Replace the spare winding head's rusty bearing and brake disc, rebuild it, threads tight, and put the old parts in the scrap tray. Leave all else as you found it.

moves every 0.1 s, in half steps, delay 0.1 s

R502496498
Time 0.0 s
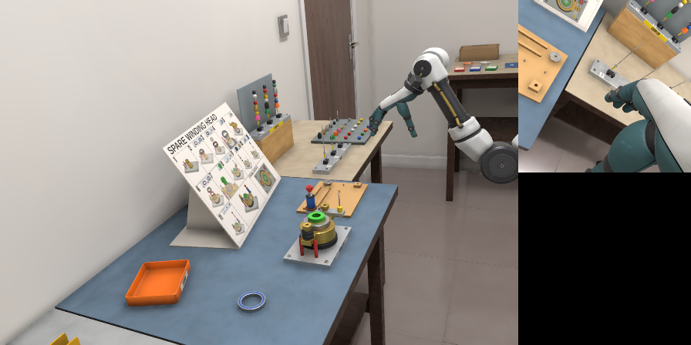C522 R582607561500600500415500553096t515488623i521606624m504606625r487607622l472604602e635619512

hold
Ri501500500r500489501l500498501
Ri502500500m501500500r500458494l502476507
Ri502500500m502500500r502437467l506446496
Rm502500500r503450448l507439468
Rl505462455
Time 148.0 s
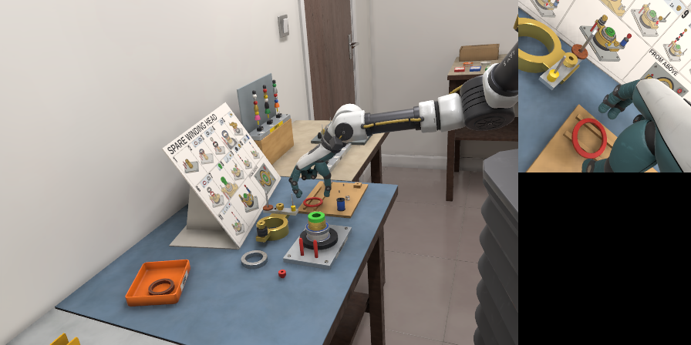C522 R517631527499600500405499530061t515509625i524584626m507584626r490540566l479539560e608570478

R502522498
R502522498
R501518496
R500508498t500511500i500489500m500489500
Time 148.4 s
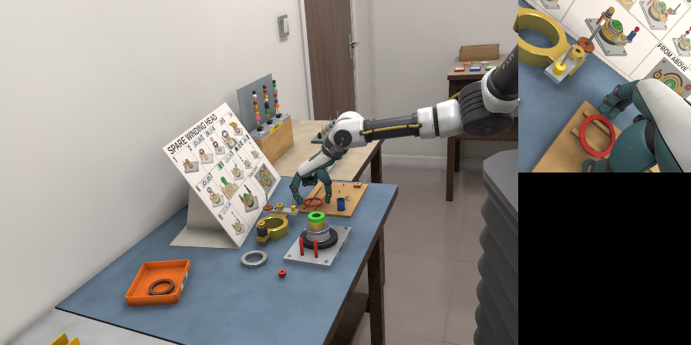C522 R517636527499600500405499530061t515509625i524584626m507584626r490540566l479539560e607572476

R500502498t500503500i500499500m500498500r500500499l500500499
Rt500502500i500497500m500496500r500499500l501500500
Rt500501499i500498499m500498499
Rt500506499i500494499m500495499r500500499l500501499
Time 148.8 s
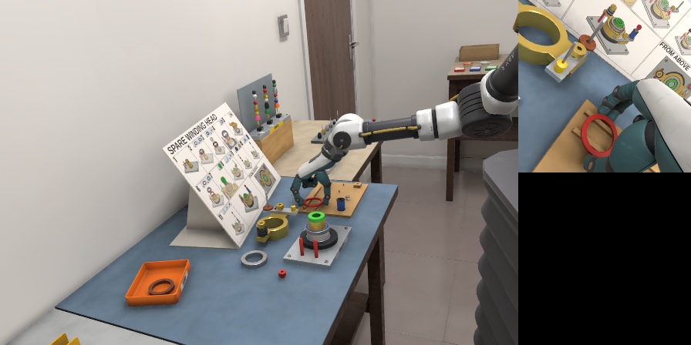C522 R517637527499600500405499530051t515513625i524579626m507579626r490540566l479539560e606572476

Rt500509499i499494499m500495499r500500497l500500497
Ri499496500l501500497
Rt501509499i499496500m500496499r500500497l501500497
Rr500500497
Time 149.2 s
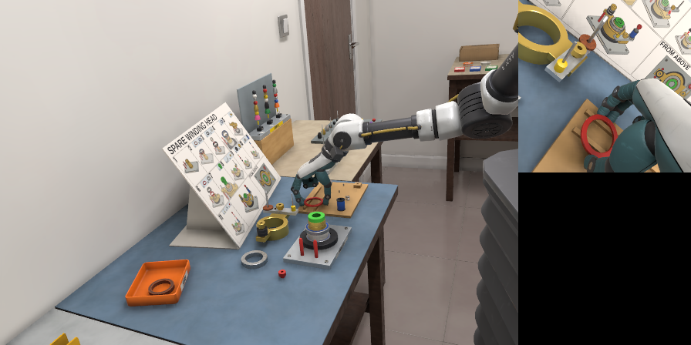C522 R517637527499600500405499530049t515514624i523578625m507577625r490540563l479539556e606572476

Rr500500497l500500498
R500494498r500500497l500500498
R500488498
R502478498r500501497l500501498
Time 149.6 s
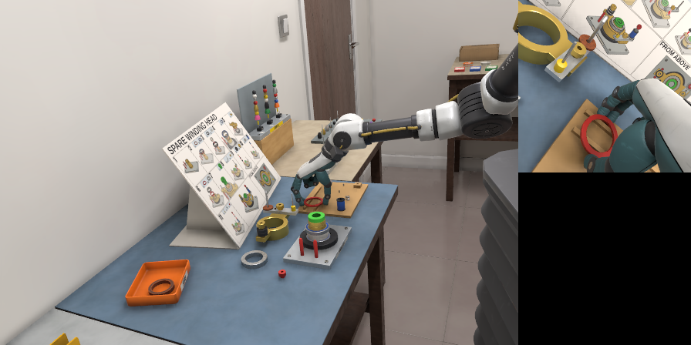C522 R517636527499600500405499530049t515514624i523578625m507577625r491540560l479539554e606572476

R501468496
R499448486502502502500
R499432469t500509499r499501499l500501499
R499436441500504500500
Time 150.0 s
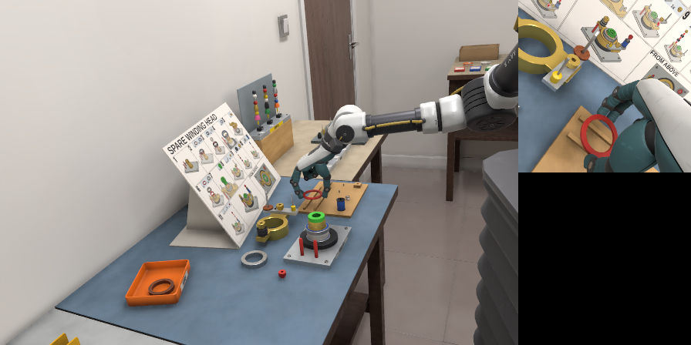C522 R517627524498600501405498531049t515514624i523578625m507577625r490541557l479540552e612568480

R498450416500506498500
R494466403500508500500r500501499l500501499
R493474397500508500500
R495478395498508500500
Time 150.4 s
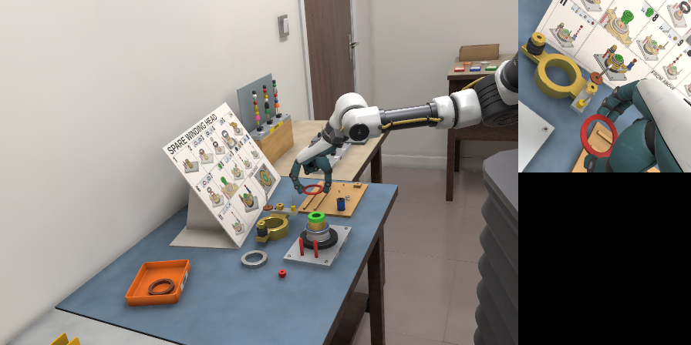C522 R516619506499600501407498536049t515514624i523578625m507577625r490542556l478542551e618570477

R495480397498508500500r500502499
R494480399500508500500
R493480403500508498500
R494488419500506498500
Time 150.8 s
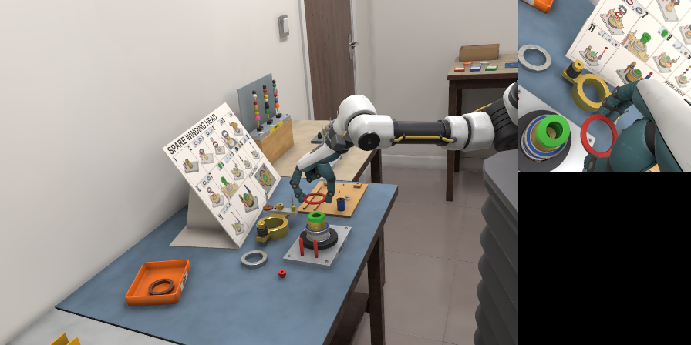C522 R515615485498600501409498542049t515514624i523578625m507578625r490543556l478542551e616583463

R496500437500504500500
R498512464500502500500
R498520484
R499514496
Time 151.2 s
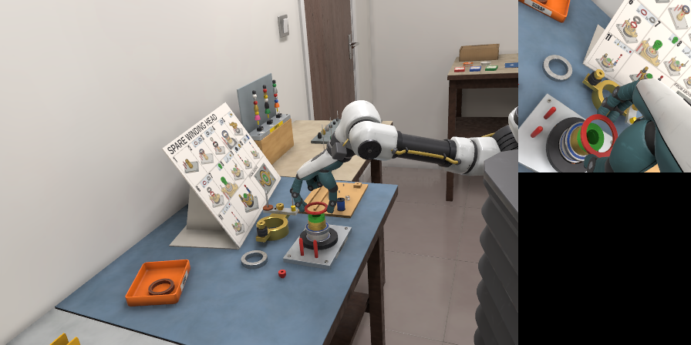C522 R514618476499600501410498544049t515514624i523578625m507578625r490543556l478542551e613590451

R500506498
hold
hold
Rt499508500i500495500
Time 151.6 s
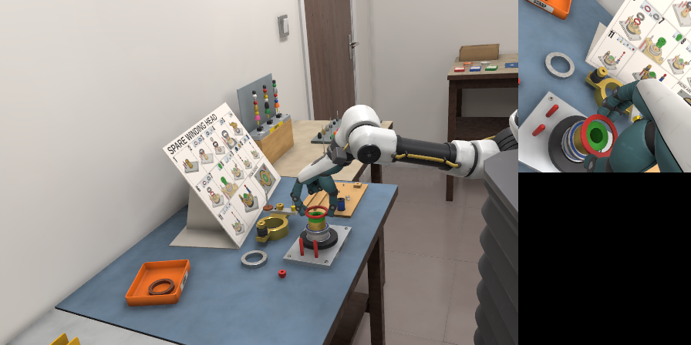C522 R514619477499600501410499544049t515514624i523578625m507578625r490543556l478542551e613590450

hold
R498502498
R496504499
R498506498
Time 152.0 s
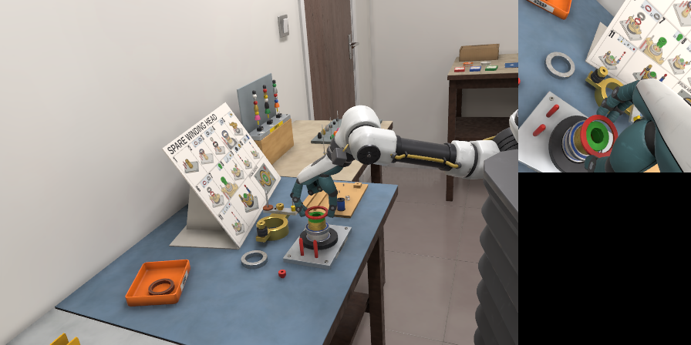C522 R514619476499600501410499544049t514514625i524577626m507577625r490543556l478542551e613590450

R500508498
R500510498t501509499i500496499
R500508498
R500508498
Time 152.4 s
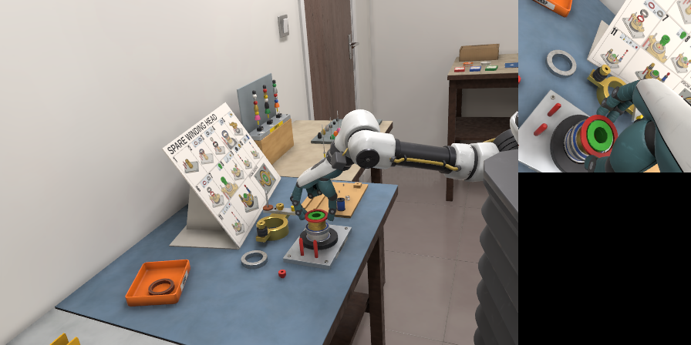C522 R514622477499600501410499544049t514514625i524577625m507577625r490543556l478542551e613591449

R500510498
R500510498
R500508498
R500508498
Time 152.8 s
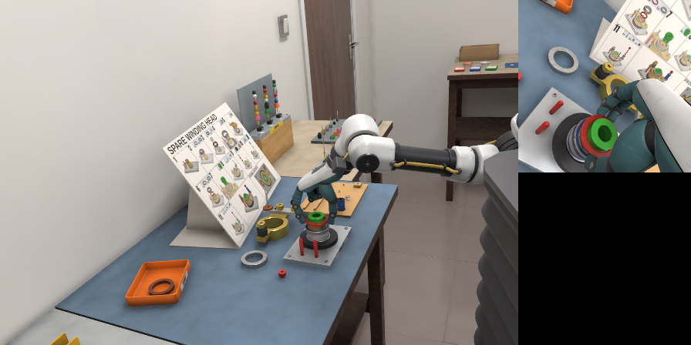C522 R514624477499600501410499544049t514514624i524577625m507577625r490543556l478542551e613591448

R500508498t502509499m499496500
R500508498
R500508498
R500508498
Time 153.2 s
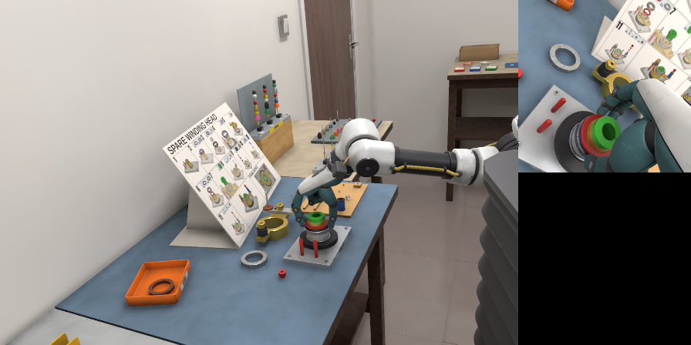C522 R514626477499600501410499544048t515514624i524578625m506577626r490543556l478542551e613591447

R500506498
hold
R500496498
hold
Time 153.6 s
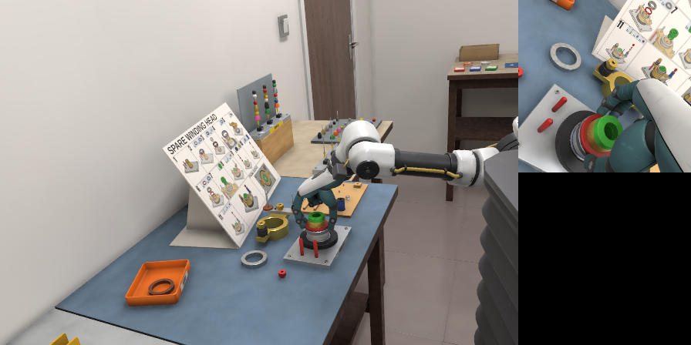C522 R514627477499600501410498543048t515514624i524578625m506577626r490543556l478542551e613591447

R500498498
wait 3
Rt500505500i499497500m500498500
Rt500501500i500499500m500499500
Rt500498500i500502500m500502500
R500496498t500496500i500504500m500504500
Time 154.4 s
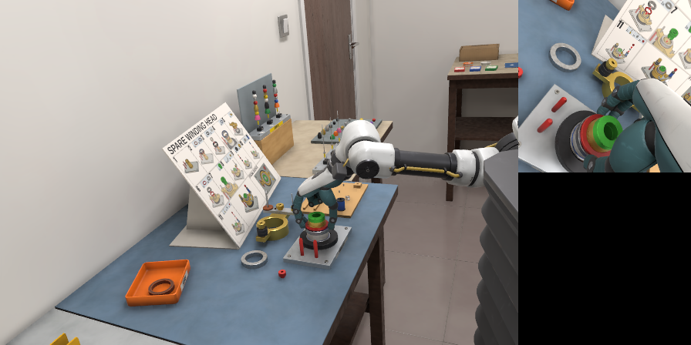C522 R514627477499600501410499544051t515513624i524578625m506578626r490543556l478542551e613591447

R500486498t500494500i500506500m500507500r500499502l500499501
R500472498t500496500r500498504l501498503
R498448498t500499500r500496505l501497504
R496430499t500496500i500506500m500505500r500498506l501499505
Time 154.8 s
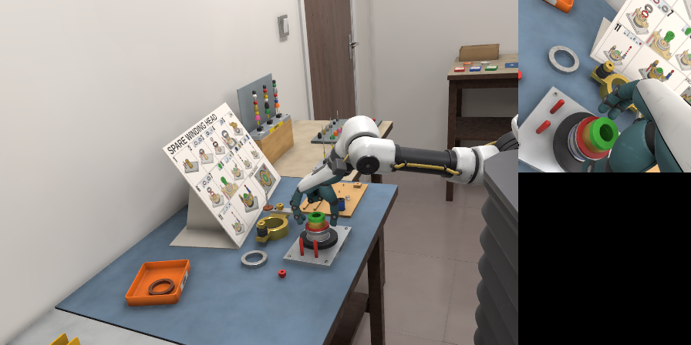C522 R514622477499600501410499544061t515508624i524584625m506585626r490541559l479540554e613591449

R489434507t500488500i499513500m500513500r500500504
R477454517t500488500r500501503l500499503
R458484532r500500502l500500502
R441510546i500502500r500500502l500500502
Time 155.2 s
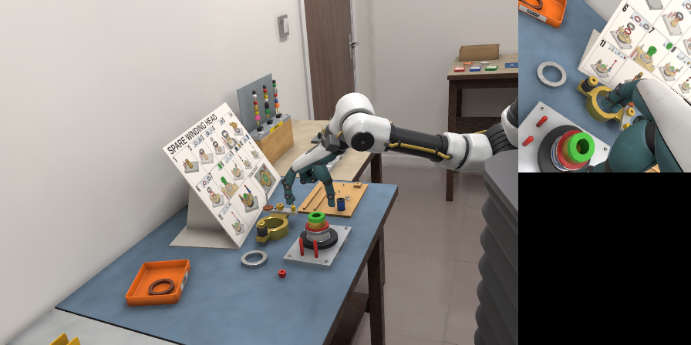C522 R509612480499600501410499543086t515497625i523597626m506597626r490541564l479539558e607588455

R430528555r500500502
R428532555
R430532555500502500500
R439528549
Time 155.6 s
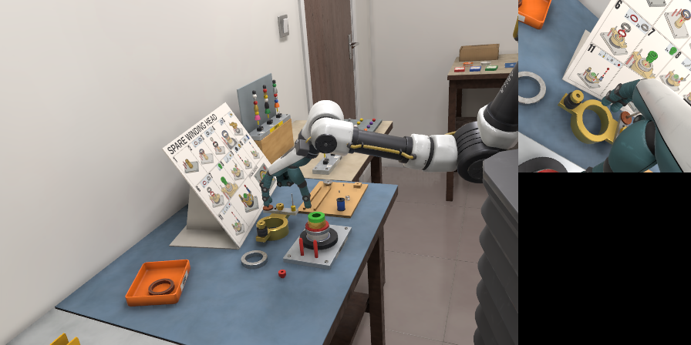C522 R495619492500600500410500544087t515496624i524597626m506598626r490540566l479539559e591586455

R455520535
R472512521
R488502509
hold
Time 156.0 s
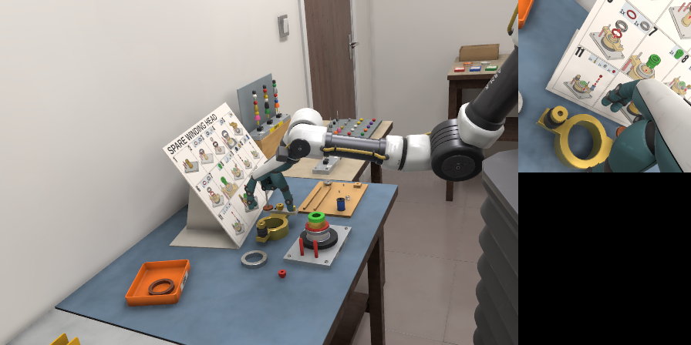C522 R488622498500600500410500544087t515496624i524597626m506598626r490541566l479539559e583584455

hold
hold
hold
hold
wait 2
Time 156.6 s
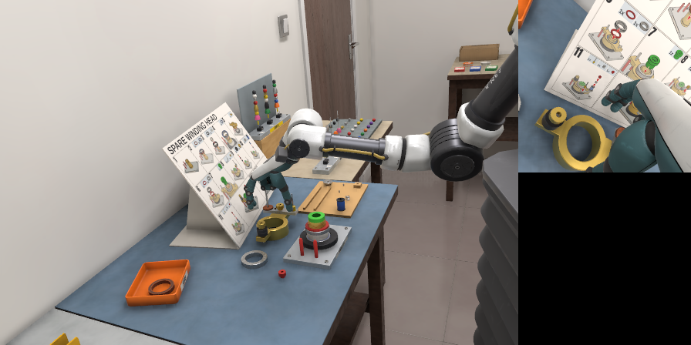C522 R488622498499600500410499544087t515496624i524597626m506598626r490541566l479539559e583584455

R502496500
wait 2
R502496498
hold
R502504498
R502518500
R502536500
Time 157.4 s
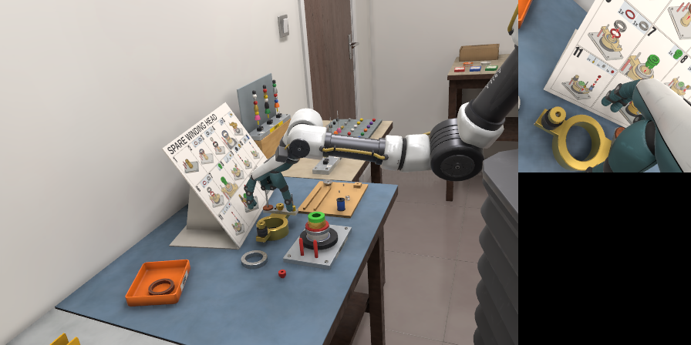C522 R488623498499600500410499544087t515496624i524597626m506598626r490541566l479539559e583584455

R502554500
R500554498500500502500
R500540498
R502520498t500511500i500489500m500489500
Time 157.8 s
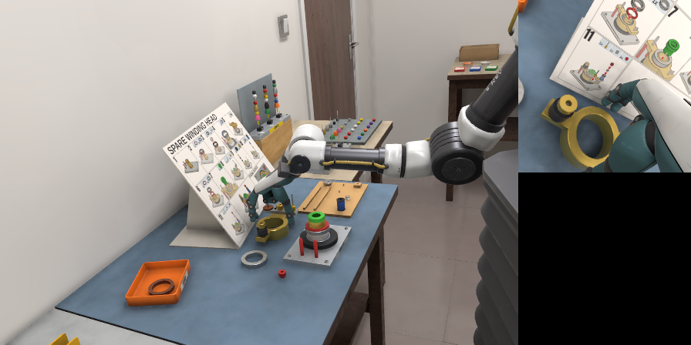C522 R488634499499600500410499544087t515496624i524597626m506598626r490541566l479539559e582585452

hold
Rt500511500i500490500m500489500
Rt500506500i500498500m500497499
Rt501525500i499489501m500489499r500500498l500500498
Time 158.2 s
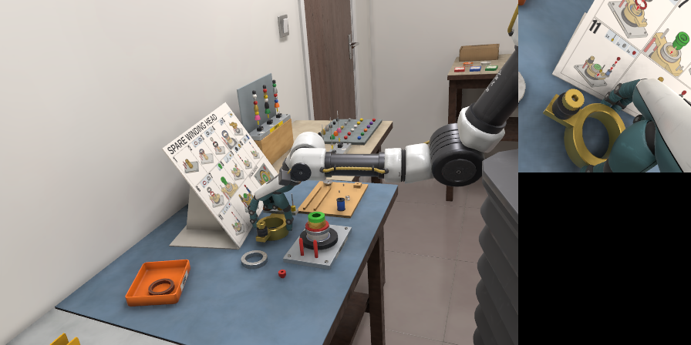C522 R488636499498600500410498544075t515502624i524591625m506591626r490541566l479539559e582585452

Rt502542495i498480500m500481497r500500497l501500497
Rt503546492i498476499m500477496
Rt503546490i498475498m500475495r500500497l501501497
Rr500500497
Rl500500498
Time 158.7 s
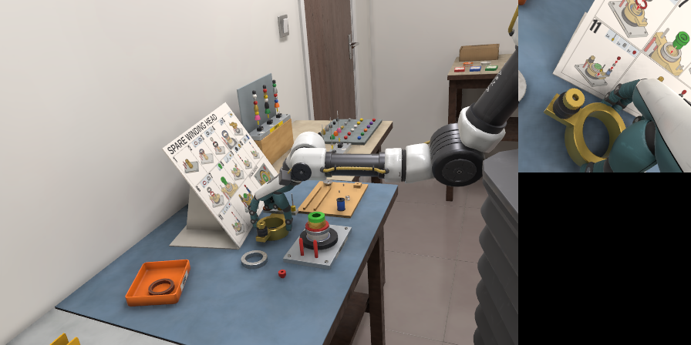C522 R488636499499600500410499544072t516505625i524591626m506591625r490540562l479540555e582585452

Rr500500497l500500498
hold
Rr500501497l500501498
hold
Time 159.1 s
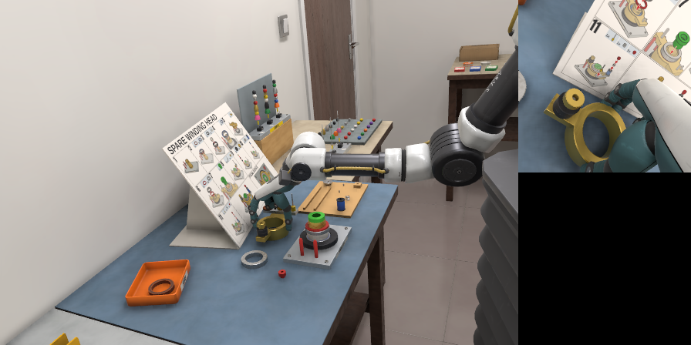C522 R488636499499600500410499544072t516504625i524591626m506591625r491541558l479540552e582585452

hold
Rr499501499l500501499
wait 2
R502490498t502546490r500501499
R502486498
R502476498
R502460498
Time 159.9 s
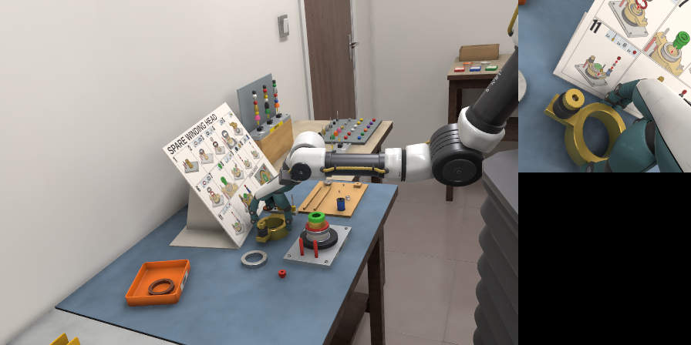C522 R488636499499600500410499544072t515505625i524591626m506591625r490543556l478542551e583586452

R500434498
R503408495
R514400489
R526406478
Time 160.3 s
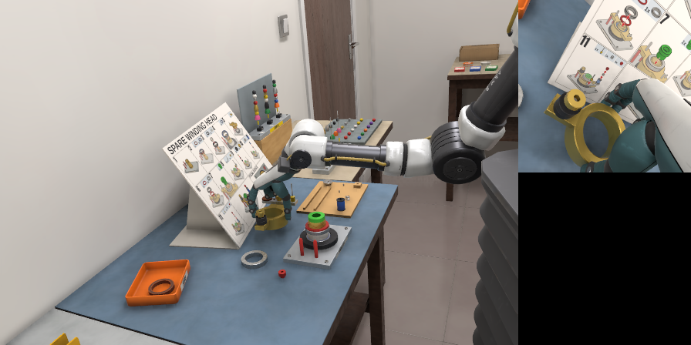C522 R489623498498600500410498544072t515504625i524591626m506591625r490543556l478542551e585584455

R545432461
R558452448500502500500
R571476441
R570486439
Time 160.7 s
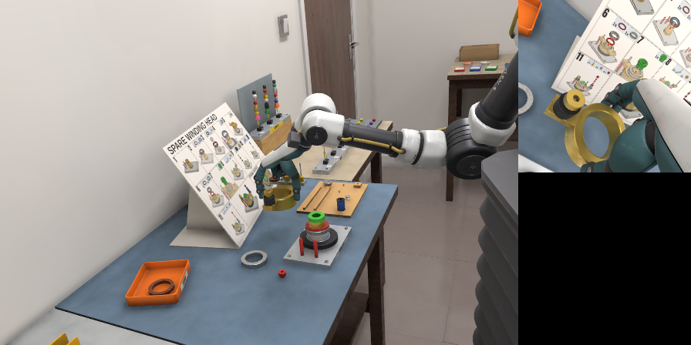C522 R498612490499600501411499545072t515504625i524591626m506591625r490543556l478542551e597586457

R568494439
R561494445500502500500
R548494458
R531492473
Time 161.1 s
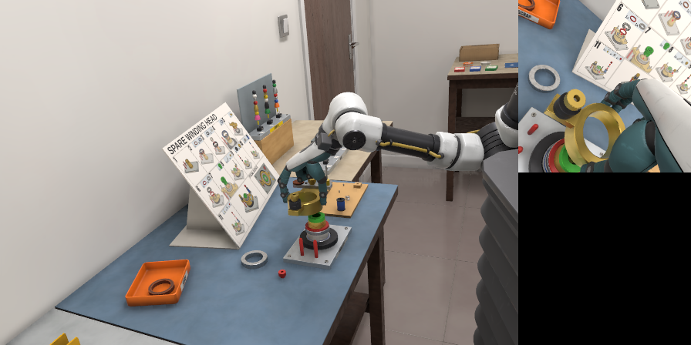C522 R512612479498600501411498546072t515504625i524591626m506591625r490543556l478542551e611589453

R515490484
hold
R500492498
hold
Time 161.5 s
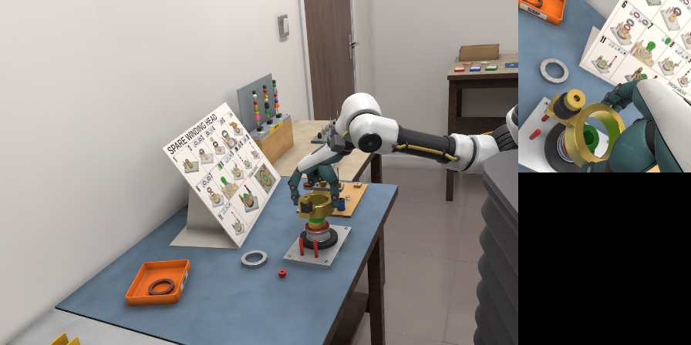C522 R515612476499600500411499546072t515504625i524591626m506591625r490543556l478542551e613589453

hold
hold
hold
R499492496
hold
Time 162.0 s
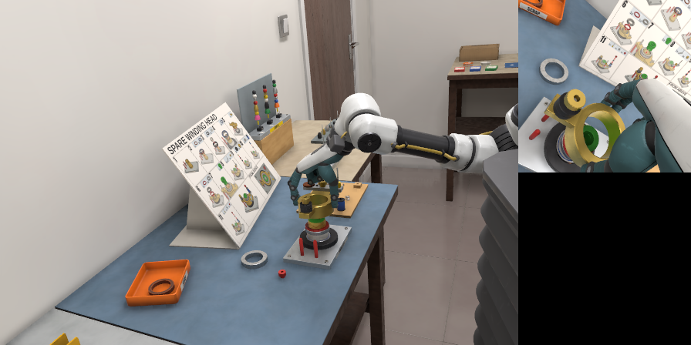C522 R514613477499600500411499546072t515504625i524591626m506591625r490543556l478542551e612589453

hold
hold
R501496496504502499500
R499504496506504499500
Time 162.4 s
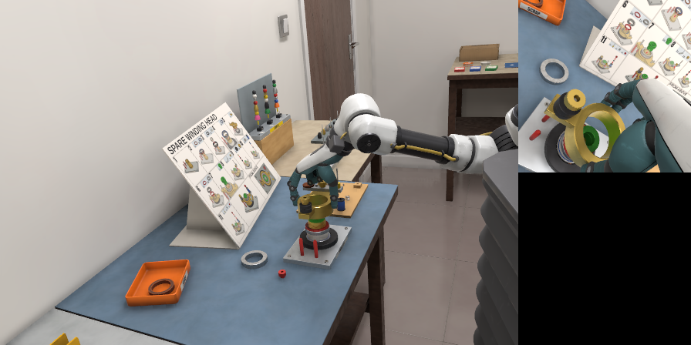C522 R514613476499600501411499546072t515504625i524591626m506591625r490543556l478542551e612590452

R499514496
R499518496502502500500
R502518498
R502514498
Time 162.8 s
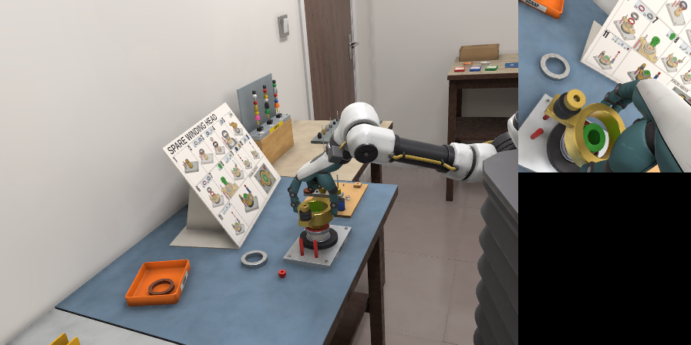C522 R514618476500600502412499548072t515504625i524591626m506591625r490543556l478542551e611592447

R502504498
hold
hold
hold
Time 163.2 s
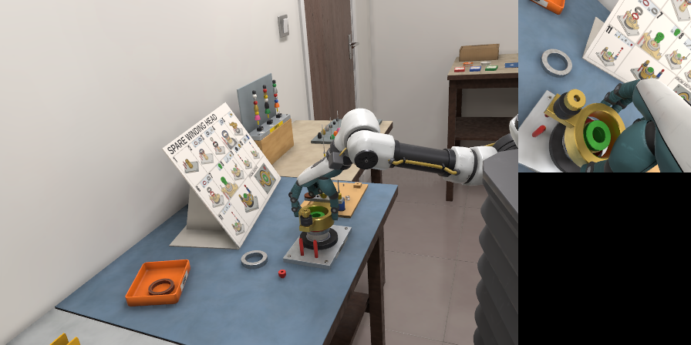C522 R514620476500600503412499548072t515504625i524591626m506591625r490543556l478542551e612592446

R500494498
R500498498
R502500498
R502500498
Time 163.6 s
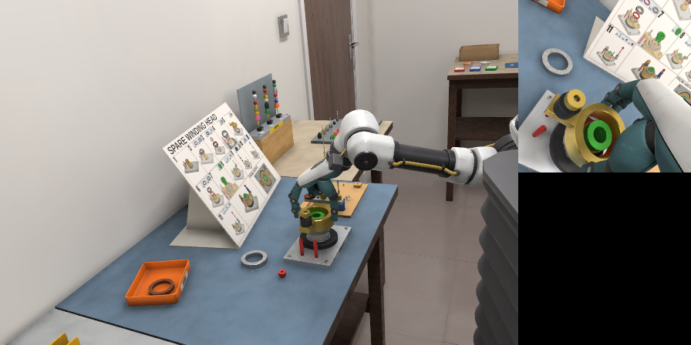C522 R514621476500600503412499548072t515504625i524591626m506591625r490543556l478542551e612592446

R502502498
R501504496
R501504496
R500502498
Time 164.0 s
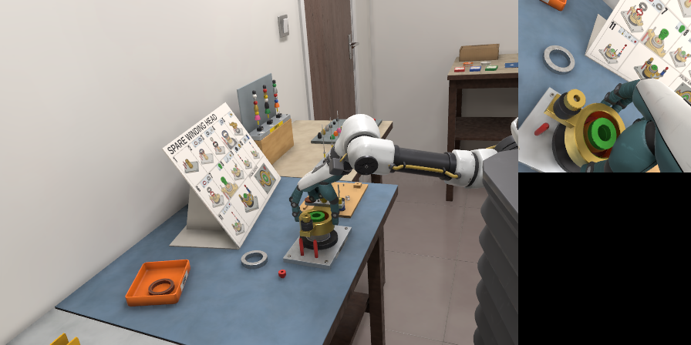C522 R514624476500600503412499548072t515504625i524591626m506591625r490543556l478542551e612592445

R500502498
R502506498
R502508498
R502510498
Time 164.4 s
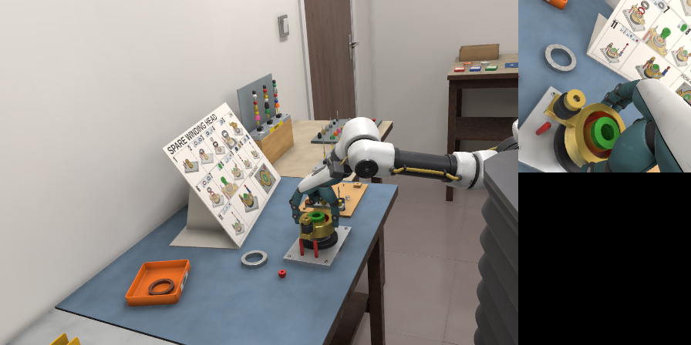C522 R514625476500600503412498548072t515504625i524591625m506591625r490543556l478542551e612593444

R500510498
R500512498
R500510498
R500510498
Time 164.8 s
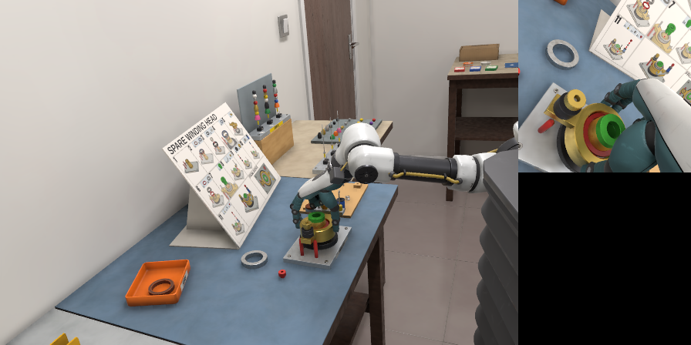C522 R514628476500600503412498548072t515504625i524591625m506591625r490543556l478542551e612593443

R500508498
R502508498
R502510498
hold
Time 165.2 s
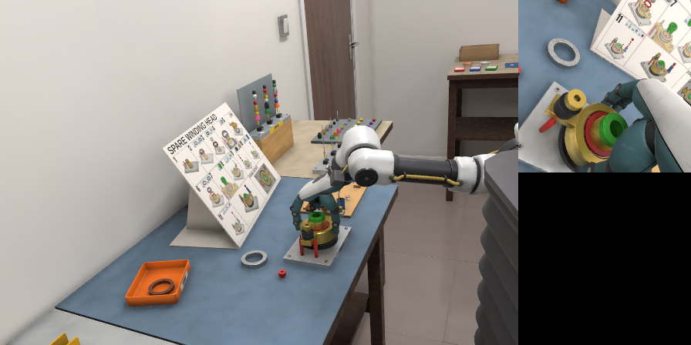C522 R514629476499600503412498548072t515504625i524590625m506591625r490543556l478542551e612593443

R500496498
hold
hold
hold
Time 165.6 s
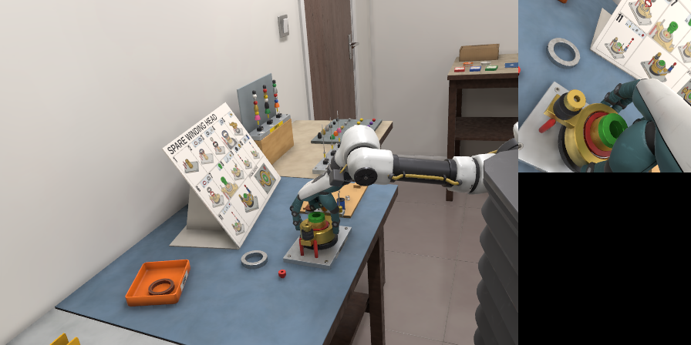C522 R514629476500600503412499548072t515504625i524590625m506591625r490543556l478542551e612593443

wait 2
R502500498t502529497i499485500m501485498
Rt500505500i500498500m500497500
Rt500498500i500502500m500502500
Rt500496500i500504500m500503500
Rt500491500i500507500m500507500r500499501l500499501
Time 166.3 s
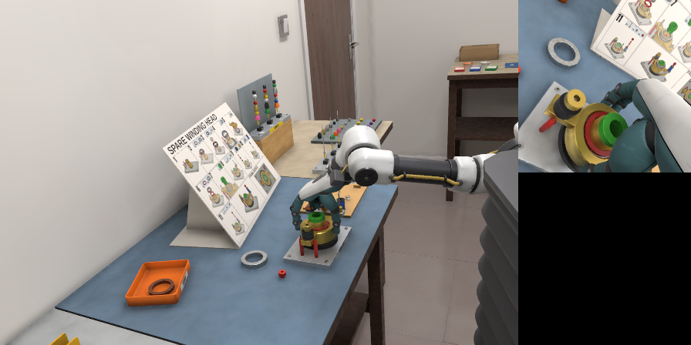C522 R514629476500600503412498548077t515502624i524593625m506593625r490543556l478542551e612593443

Ri500508500m500508500r500499504l500498504
Rt500497500i500503500m500504500l500499503
Ri500498500m500499500r500499507l501499505
Rt500502500l501499504
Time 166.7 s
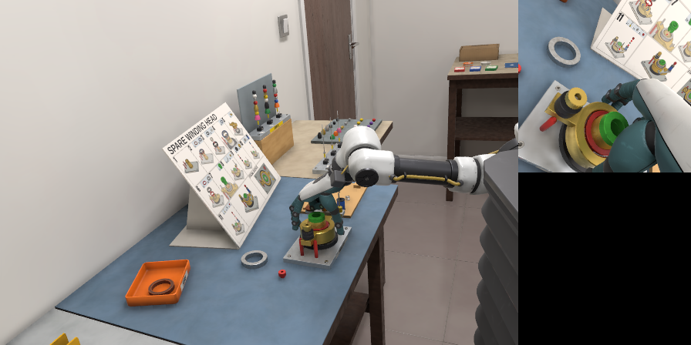C522 R514629476500600503412498548091t515494624i524600625m506600625r490541560l478540554e613593443

Rr500499505l501499504
R498490498r500500502l500500502
R500478498
R500458498l500500501
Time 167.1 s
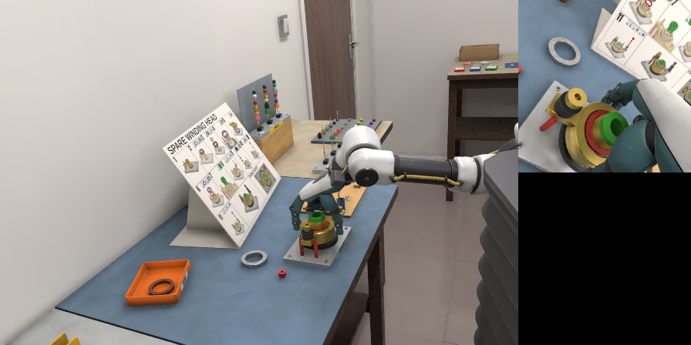C522 R514628476500600503412498548087t515496624i524597625m506598625r490540566l479539559e612593443

R500430498
R495416497500498500500t500510500i500495500m501491500
R487424495500492500500m501490500
R472452492500482500500t500504500i500495500m500495500
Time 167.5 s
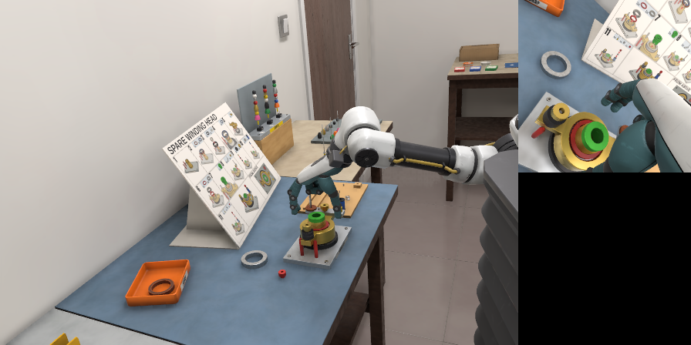C522 R514615476499600503412498547078t515501625i524594625m506593626r490541566l479539560e610591449

R448492487500466498500t500503500i500495500m500497500
R424522482500452498500t500501500i500499500m500499500
R409542478498444498500t501515500i499494501m500493499r500500499l500500499
R400548475498438500500t500504500i500497500m500498499r500500501l501500500
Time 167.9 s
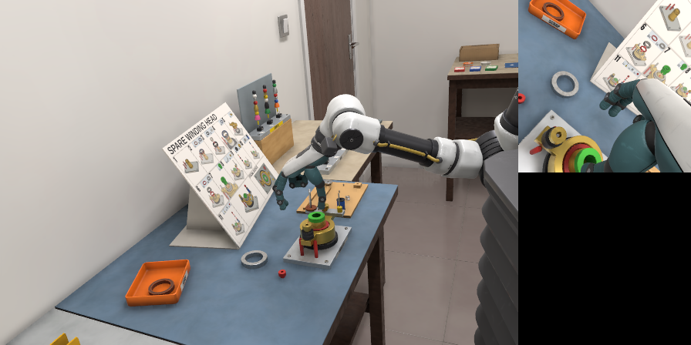C522 R502615474500600502402499522069t515506625i524590625m506588626r490541566l479539560e597590448

R400550475498436500500t501516499i499490500m500491499r500500498l500500498
R404548476498438500500t500494500i500500499m500503501r500500501l500500501
R419544479498448500500
R441540483500462500500
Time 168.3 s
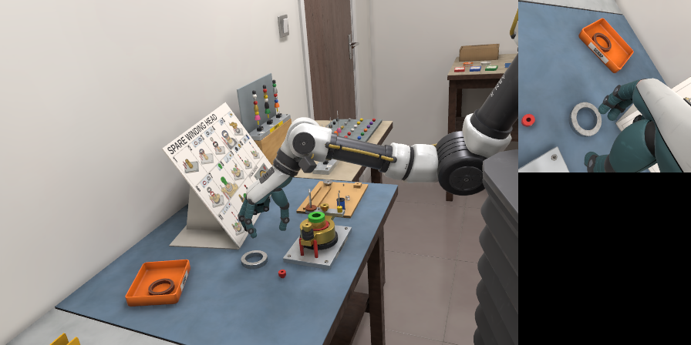C522 R482625469500600500402501479056t516514625i523584625m506584625r490540565l478539559e575585446

R471534490500480502500i500502500
R493526495500492502500
R502514500
hold
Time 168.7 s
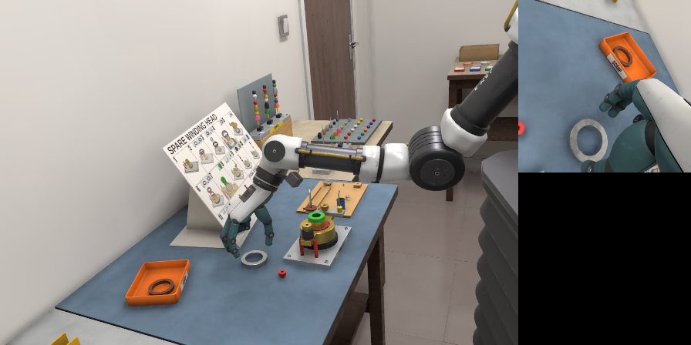C522 R476632468500600500406500465065t515507625i524587625m506587626r490540566l478539560e570583445

hold
hold
hold
R502502500
R504510499
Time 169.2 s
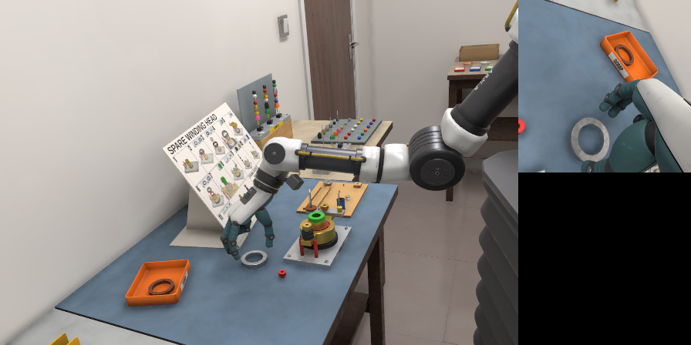C522 R476633468500600500406500466065t515507625i523587625m506587626r490540566l478539560e570583445

R504518499
R502524500
R502520500
R502512498t500505499i500493500m500494499
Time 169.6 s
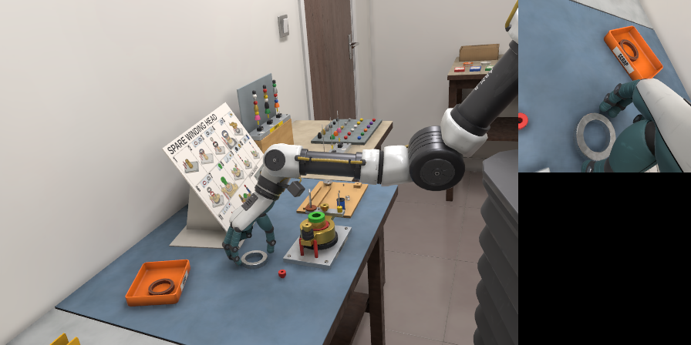C522 R476638468500600500406500466065t515507625i523587625m506587626r490540566l478539560e569583445

R502506498t500501499i500498500m500499499
R502500498t500507500i500496500m500496499r500500499l501500499
Ri500495500m500495500r500499500
hold
